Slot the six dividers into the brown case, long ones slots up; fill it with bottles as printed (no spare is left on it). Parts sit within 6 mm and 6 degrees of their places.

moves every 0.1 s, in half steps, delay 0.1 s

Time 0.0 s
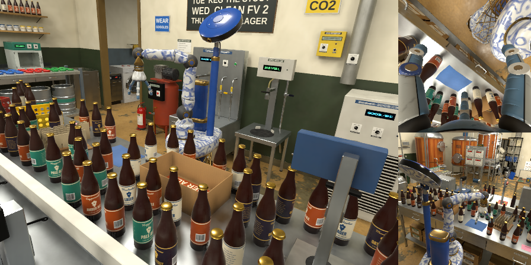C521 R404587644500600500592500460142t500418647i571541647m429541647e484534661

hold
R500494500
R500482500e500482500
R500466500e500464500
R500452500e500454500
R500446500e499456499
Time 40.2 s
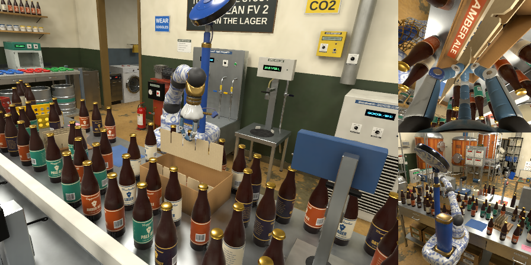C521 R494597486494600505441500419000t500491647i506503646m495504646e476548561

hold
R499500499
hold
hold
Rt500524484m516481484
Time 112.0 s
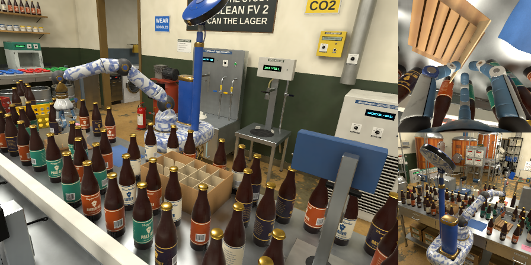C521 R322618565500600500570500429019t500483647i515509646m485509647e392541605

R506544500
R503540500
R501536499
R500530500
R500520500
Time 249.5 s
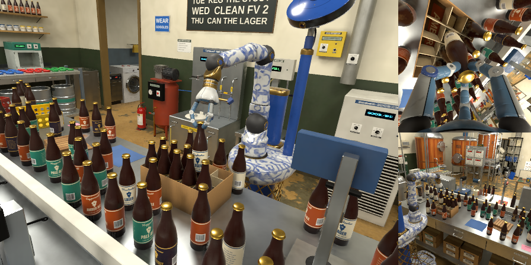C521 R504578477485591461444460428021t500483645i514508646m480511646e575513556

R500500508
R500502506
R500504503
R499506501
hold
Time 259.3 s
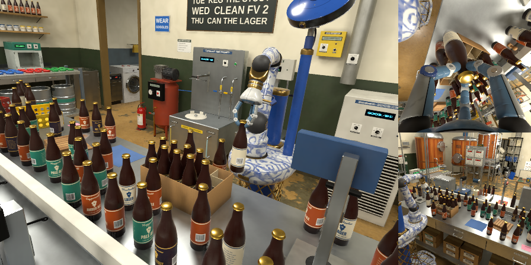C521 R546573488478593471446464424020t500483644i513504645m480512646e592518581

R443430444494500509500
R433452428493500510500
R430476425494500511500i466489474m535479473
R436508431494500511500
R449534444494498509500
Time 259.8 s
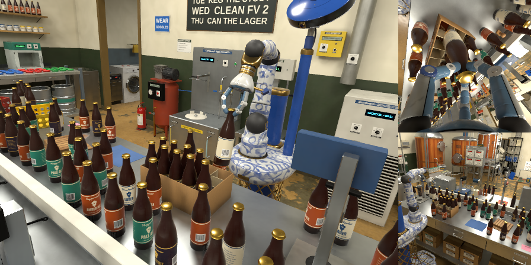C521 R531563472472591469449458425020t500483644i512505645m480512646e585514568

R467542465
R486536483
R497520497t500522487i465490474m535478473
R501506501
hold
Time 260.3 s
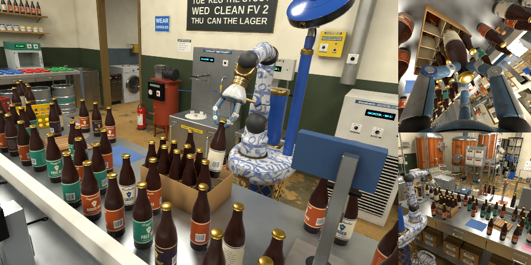C521 R525572465470589467450455426020t500483644i512505645m480512646e580513560

R501498501499500501500
hold
R501496501
Ri466490474m536479471
R500500500
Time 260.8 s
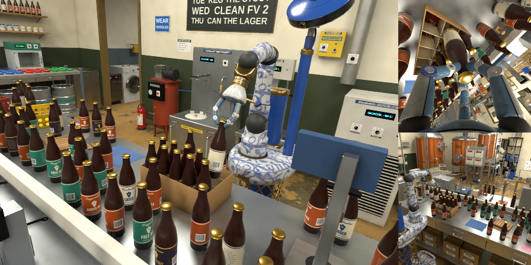C521 R525572465469589466450455426020t500483644i512506645m479512646e581513560

R500506497
R500508497
R500506497
R500506500
R500506500i465491474
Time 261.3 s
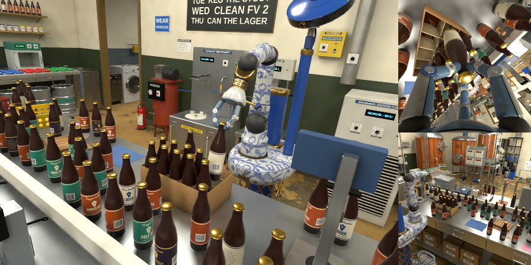C521 R525574465469589466450455426020t500483644i512506645m479512646e580513559

R500506500
R503504500t500521488
R504502499
R506498497
R506500497
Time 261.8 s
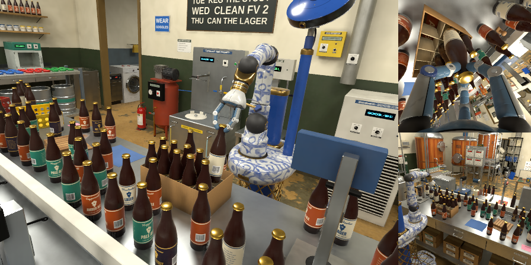C521 R525576464469589466450455426020t500483644i512506645m479512646e580513559

R504502499
R504500501499500501500
R506498506
R506498508
R504498507t500520489i465492475
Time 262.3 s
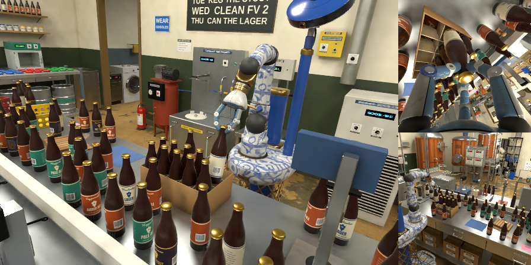C521 R526577464469589466451454426020t500483644i512506645m479512646e580513559

R503500506
R503502503
R503506503
R501506501
hold
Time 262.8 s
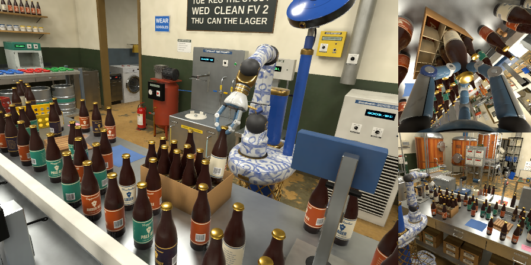C521 R527579465469589466451454426020t500483644i511506645m479511646e581513560

hold
hold
R491502494504500496500
R482506487507500490500t500519490i465492475m537480470
R476508482510500487500
R477508483510500487500
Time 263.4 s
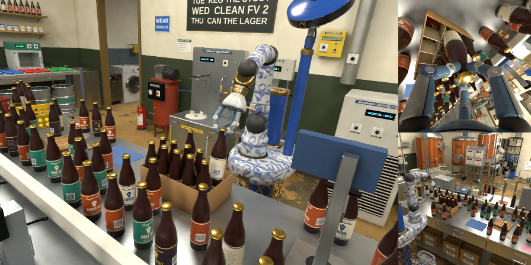C521 R525580464472591469449458425020t500483644i512506645m479511646e578513557

R482508485508500489500
R483514486508500489500
R487534493
R493554496
R499566499500500500500
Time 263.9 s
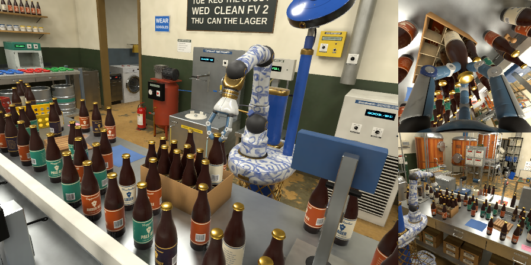C521 R520586460482595476445470422020t500483644i512506645m479512646e572513546

R500568500
R501556501t500518490i465493474m537480469
R501540501
R503526503
R501520501
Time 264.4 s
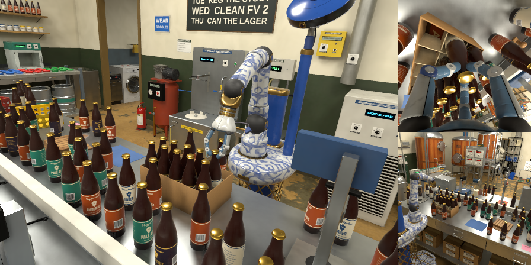C521 R520601460482595476445470422020t500483644i512506645m479512646e569514542

R500508503
hold
hold
R500496500
hold
R500498500t500517491i464494475m538480469
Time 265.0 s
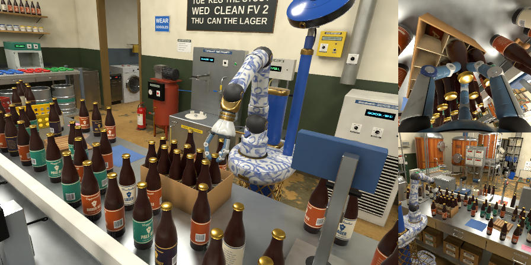C521 R520605460482595476445470422020t500483644i511506645m479511646e569514541

R501500501
R501500501
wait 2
R500502500t500509496i480495489m522489488
Rt500499500i499500500m501500500
Ri501501500m499500500
Rt500499500i501501500
Rt500498500i501501500m499500500
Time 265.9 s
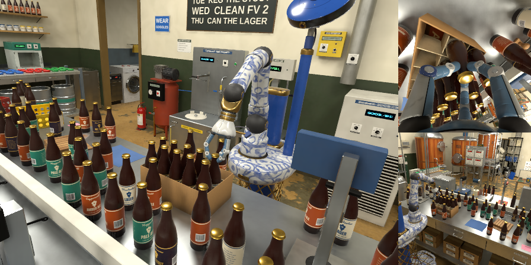C521 R520605460482595476445470422024t500481645i513507646m477513646e569514541

Rt500497500i501502500m499501500
Rt500490501i511507500m494504500
Rt500488501i512507500
Rt500491501m497502500
Rt500498501i505503501m501500500
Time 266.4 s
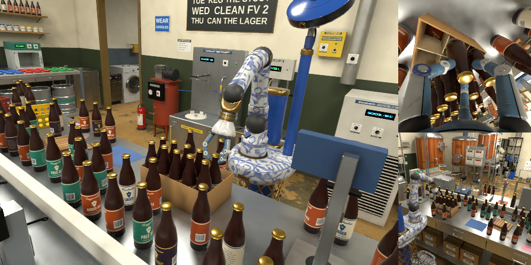C521 R520605460482595476445470422043t500470646i523513646m472516646e569514541

hold
hold
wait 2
R500474500t500494500i505503500m496502500
R499444499
R496420487m496502500
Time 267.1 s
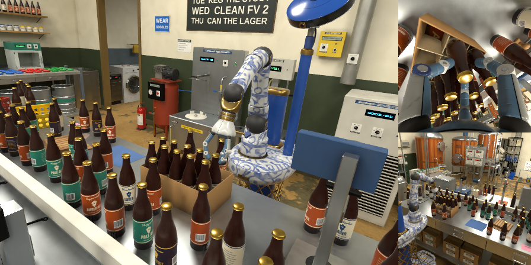C521 R520603460482595476445470422047t500468647i527516647m473516646e569514542

R493416470499500501500
R487436439496500504500
R481462414493502504500
R478488400493502504500
R478502394493500504500
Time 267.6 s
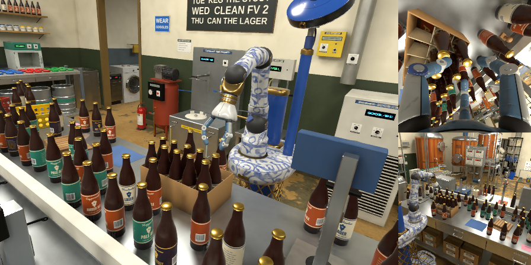C521 R517586446479594473445466423056t500464647i531518647m469518646e565517533

R480512395492500506500
R478516397490500504500
R478518400490500504500
R480516404493500504500
R485514424494500503500
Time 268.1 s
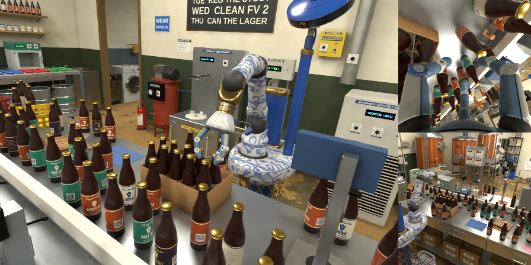C521 R511589419477592468446461425056t500464647i531518647m469518646e557527513

R488512446
R493506470496500501500
hold
hold
hold
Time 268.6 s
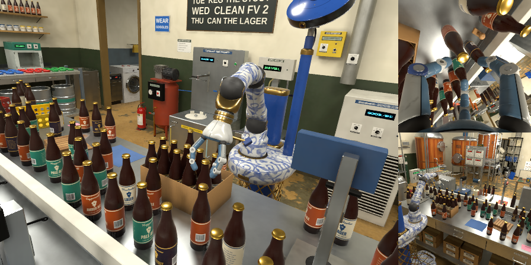C521 R509591410476591467446459426056t500464647i531518647m469518646e555532506

R497520492t500503500i498498500m502499500
R494540483499498501500t500505500i496497500m504498500
R494552483t500505500i496497500
R497554492t500505500i495498500m504498500
R500550497t500505500i495498500m504498500
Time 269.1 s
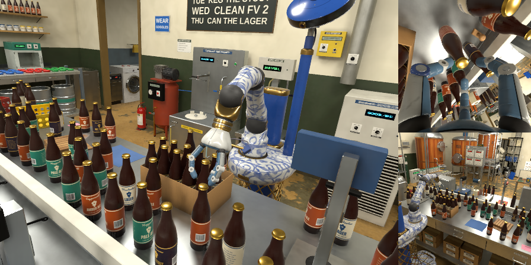C521 R508598407475591466447458426048t500468647i528516647m472516646e554534504

R499540499t500505500i495498500m504498500
R499524501t500505500i496497500m504498500
R499508501t500505500i496497500m504498500
Rt500505500i496497500m504498500
Rt500505500i495498500m504498500
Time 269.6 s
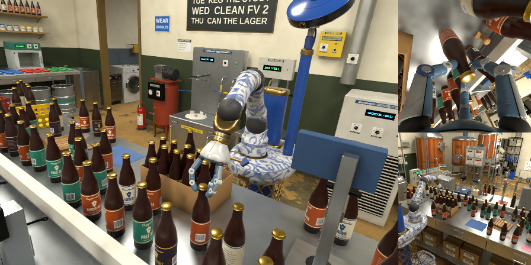C521 R508606407475590465448457426032t500477647i521512647m478513646e554535503

Rt500502500i495498500m504498500
Rt500499500i495497500m499500500
Ri495497500
Rt500502499i499499499m502498499
Rt500513495i486492492m516491493
Rt500521490i477487484m525486486
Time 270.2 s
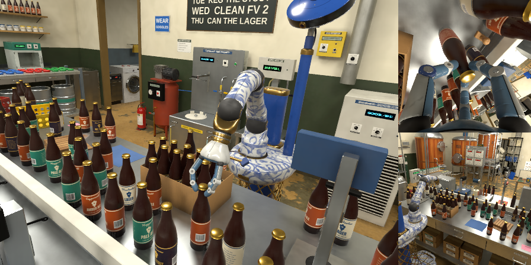C521 R508606407475590465448457426027t500478647i516509647m478512647e554535503

Rt500522489i474485482m527484483
hold
R500498500t500520490
R499494499504500499500m527485483
R499486499508500494500i475486483
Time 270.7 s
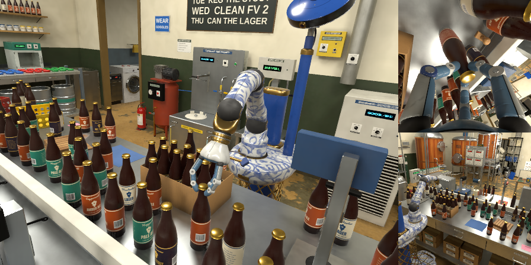C521 R508606407476591466447458426022t500481646i514508646m480511646e554535503

R499478499510502493500t500521488i474486481m529484481
R500468500508502494500t500524487i470485478m532482478
R500444503504500496500t500526484i467485474m534481474
R499414510t500526484i466484473m535480473
R494392520
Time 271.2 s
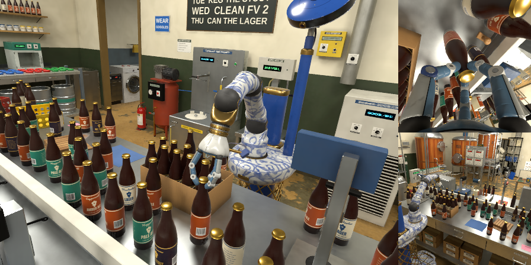C521 R508598407480594473445466424020t500483645i514506645m481511646e552540500

R492390528i466485472
R486394540
R482398552
R478402565499500501500
R475406571i466486473m536480472
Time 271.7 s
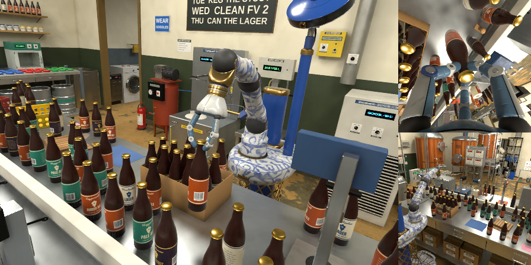C521 R505571416480594472445466424020t500483645i514506645m481511646e551536504

R472410574
R472412574
R475418579499500501500
R479422586
R484430596
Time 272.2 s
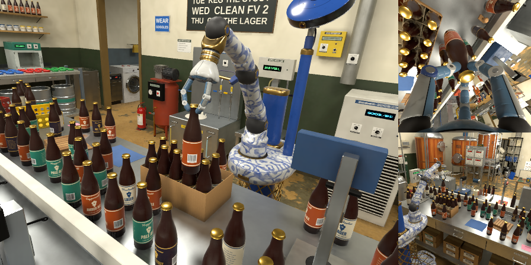C521 R497549436479593470446464424020t500483645i514507645m481511646e549529514

R489440599500500500500
R495454608499500501500t500525485i465487473
R502466612
R505480615
R506492613500500500500
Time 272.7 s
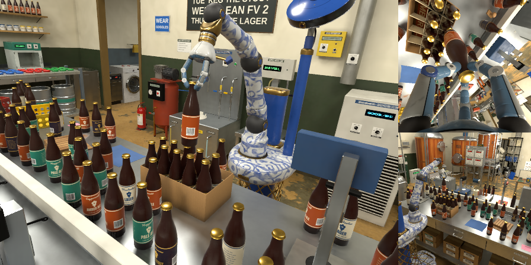C521 R496537463479593469446462425020t500483645i513507645m481511646e556519533

R503506613
R501516613500500500500
R493528609
R486540605500500500500
R476552595
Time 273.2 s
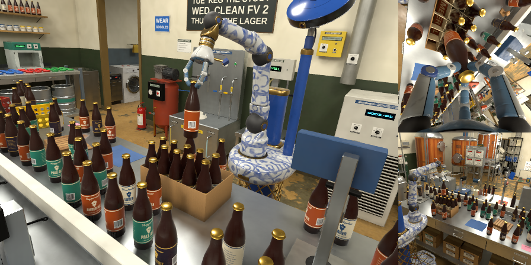C521 R495542491478592468446461425020t500483645i513507645m481511646e572513552

R466560585499500501500t500524486i465488473m537480471
R454568572
R447574560
R445576550
R446570543
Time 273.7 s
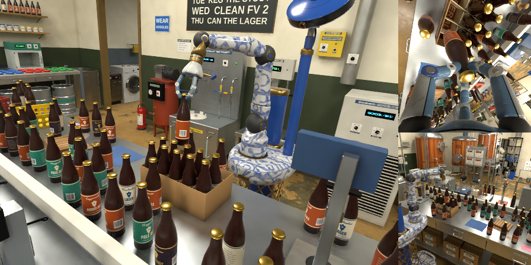C521 R484560511478592467447460425020t500484645i513507645m481511646e576513557

R459552530
R473534519501500501500
R487516507
R497502503
hold
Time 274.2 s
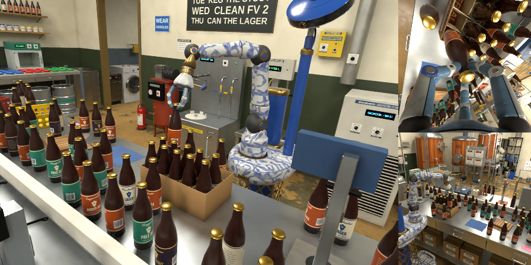C521 R476571517478592468447461425020t500484645i513507645m481511646e570513555

hold
Rt500523487i464488473m537480470
R500500497
R499504496
R497506494
R497504494
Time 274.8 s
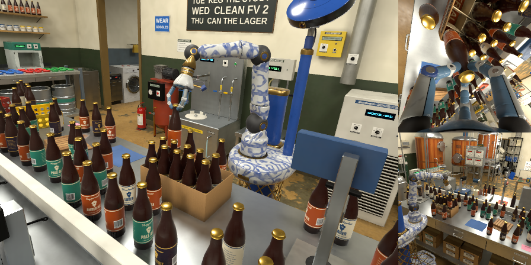C521 R476572516478592468447461425020t500484645i513508645m481511646e570513555

R497504494
R499506496
R500508497
R500506500
R500504503t500522488i463489473
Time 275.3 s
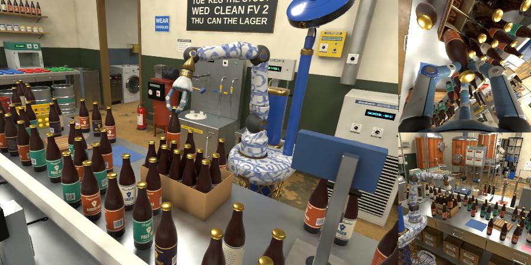C521 R475575515478592468447461425020t500484645i513508645m481511646e569513554

R500502506
R499500507
R499498507
R497498508
R499498510
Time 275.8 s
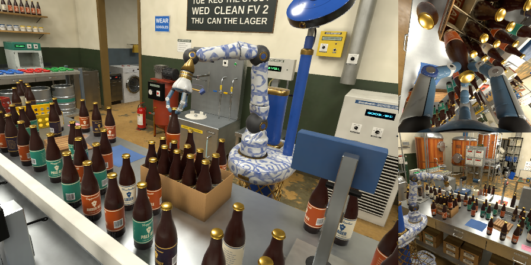C521 R475576516478592468447461425020t500484645i513508646m481511646e569513554

R499500507
R500504503t500521488i464488472m538481469
R501506501
R501506501
hold
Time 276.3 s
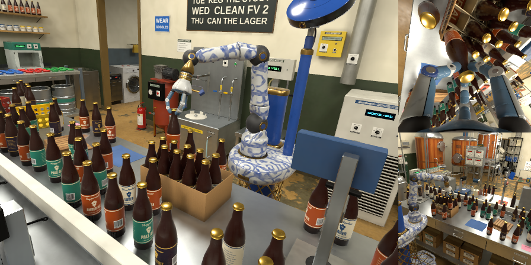C521 R474578517478592468447461425020t500484645i513508645m480511646e568513554

hold
hold
R500506489506500500500
R497516477511500497500
R497526475513500496500
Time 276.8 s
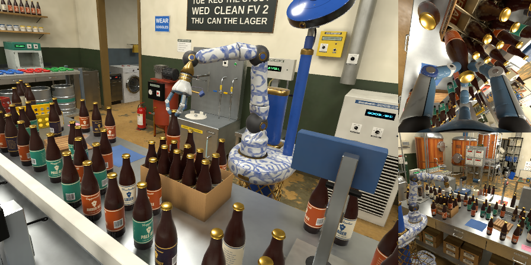C521 R474579516478593470447463424020t500484645i513508646m480511646e568513554

R497534480508500497500
R500546492506500500500
R500558497t500520489i463488472m539481468
R500564500500500500500
R501562501
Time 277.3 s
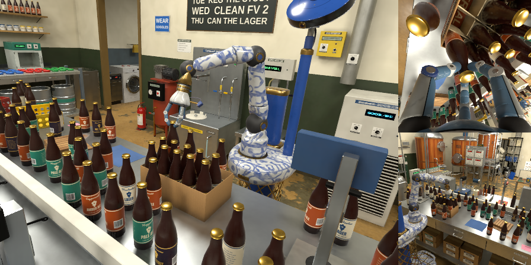C521 R474592512480595476446469422020t500484645i513508646m480511646e563514550

R501548501
R501534501
R501522501
R501516501
R501508501
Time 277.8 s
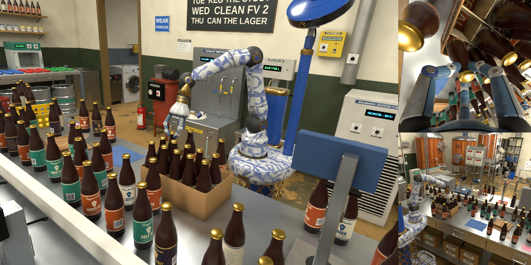C521 R474604513481595476446469422020t500484645i513508646m480511646e560515549

hold
hold
R500498500
R500500500t500519490m540482468
hold
hold
R500496500
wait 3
R500500500t500512495i477490486m527487484
Rt500502499i495499498m505498498
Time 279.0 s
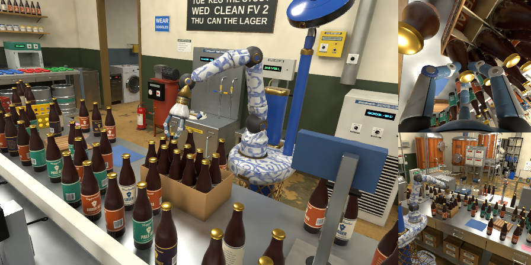C521 R474605513480595476446469422020t500483645i513508646m481511646e559515548

Rt500499500i500501500m499500500
Ri501501500m499501500
Rt500499500i501501500
Rt500498500i501501500m499501500
Rt500491500i509506500m495503500
Rt500488500i511506500m493505500
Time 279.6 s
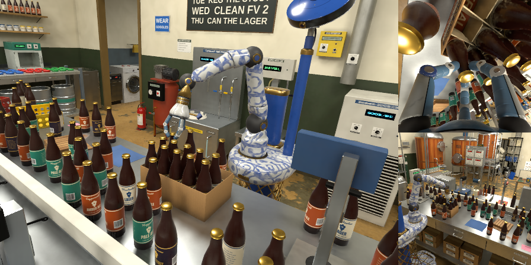C521 R474605513480595476446469422027t500480646i516509646m477513647e560515548

Ri509505500m495503500
Rt500496501m499500500
Rt500500501m501499500
hold
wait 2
R500472500t500495500i504502500m497502500
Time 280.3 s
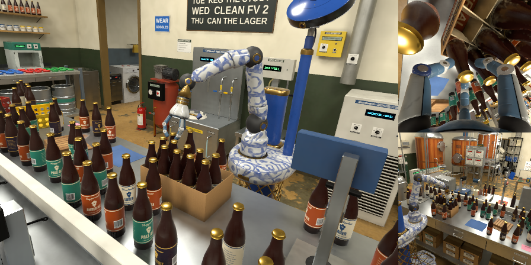C521 R474605513480595476446469422045t500470647i526515646m473516647e559515548

R501442501t500494500i505503500m496502500
R507424504499508501500
R514424508497518503500m498501500
R528442520494528503500
R541468532493536504500
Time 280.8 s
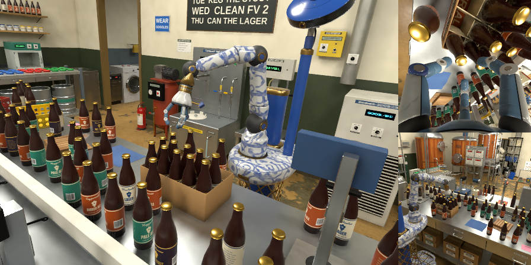C521 R476589514477594476440467427055t500464647i531518646m469518647e566514552

R553492541494538506500
R560504545494538506500
R562514545493538504500
R560518545494536503500
R550518538497526503500
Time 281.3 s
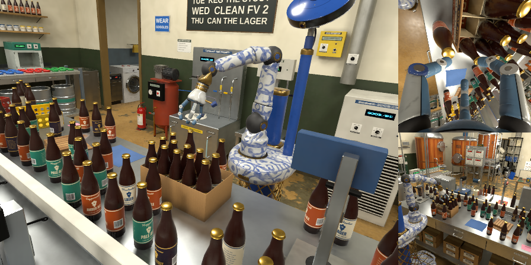C521 R490589525464591480421459454056t500464647i531518646m469518647e586513563

R535514527499516501500
R518508515
R506504506
hold
hold
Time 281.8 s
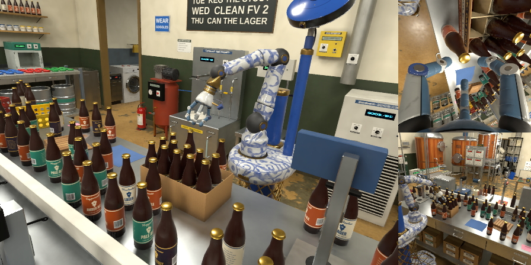C521 R496591530461591482418458463056t500464647i531518646m469518647e596515567

R490514490t500503500i498499500m503499500
R480530480t500504499i497498499m504498499
R483546483501502499500t500513496i484491495m517490494
R493552493t500502500i498499500m501499500
R499550499t500508498i491495497m509495497
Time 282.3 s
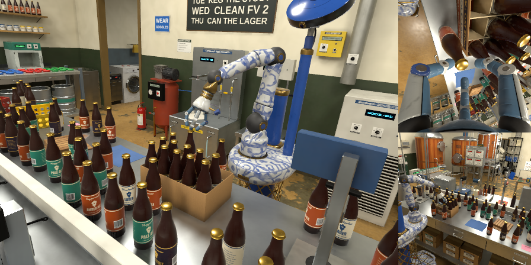C521 R493598527462591483417459463036t500473644i523513644m479512644e591514564

R500540500t500495502i506503503m493504503
R500524500
hold
hold
R500500500
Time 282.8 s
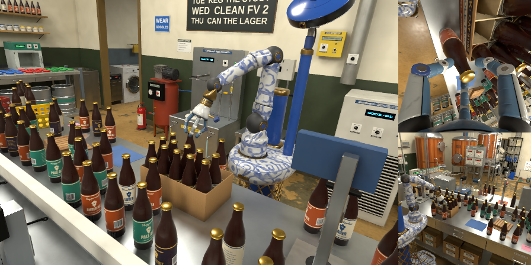C521 R493605527462591483417458463047t500468646i527516647m473516647e587513562

Rt500503500i497498500m503498500
Rt500505500i495497500m505497500
Rt500505500i495497500
Rt500505500i495497500m505497500
Rt500505500i495497500m505497500
Rt500505500i495497500m505497500
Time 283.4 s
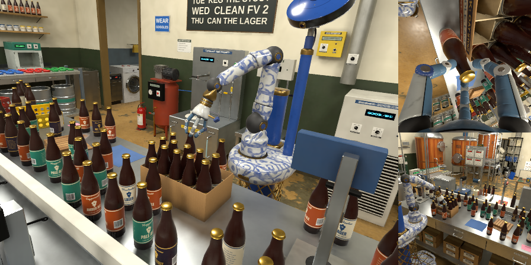C521 R493605527462591483417458463034t500475647i522512647m478513647e587513562

Rt500505500i495497499m501500499
Rt500499500i495497500m500500499
R500500500t500499500i495497500
Rt500502499i499500499m502498499
Rt500514495i487492492m516491493
Rt500521490i477487484m525486485
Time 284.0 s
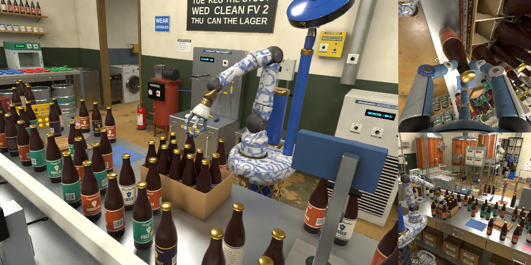C521 R493605527462591483417458463028t500477647i516509647m478512647e587513562

Rt500522489i474485482m528484483
hold
Ri475487483
Rt500519490
hold
R500498500
R500492500501498496500
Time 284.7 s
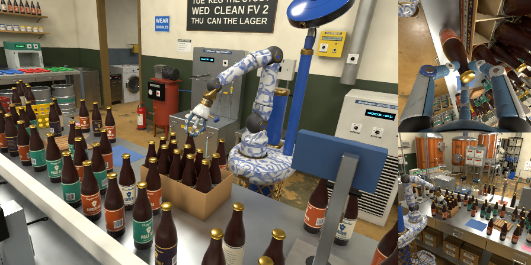C521 R493606527462591483417459463023t500481645i515508646m481512646e587513562

R499484499504498493500
R497476500506498491500t500520490i473489482m529484481
R499466501504500493500t500523488i470489479m531482478
R501442501501500496500t500524486i467488476m534479474
R506414500t500525485i465487474m535478472
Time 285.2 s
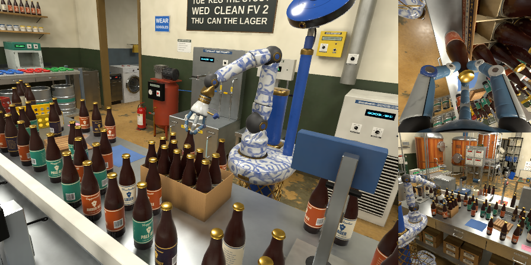C521 R493602527468594486415465461020t500483645i515505645m482512646e585513562

R508396497501492501500
R510392493503484503500i465488474
R511394480504476507500
R511400466506468508500
R508414449507464510500
